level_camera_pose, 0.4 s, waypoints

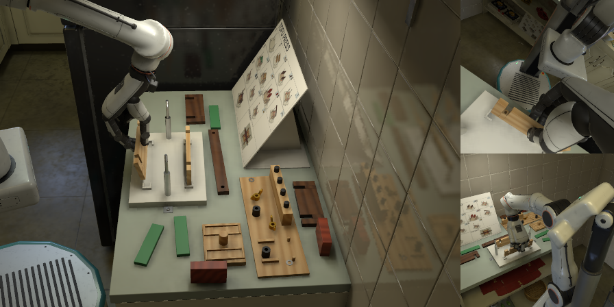R -218 849 1103, 29 96 3, -96 29 -7, 6, tips 21 52 176, 34 79 178, 8 80 178, -15 60 80, -31 59 72. Base. Camera 950, 2 62 78, 100 -3 0
R446712526529596503404529493006t500500500i500500500m500500500r500500500l500500500 B500500500

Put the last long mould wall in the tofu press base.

R449715526521598502403521492000t502524491i497488495m499488494r500501500l501500500
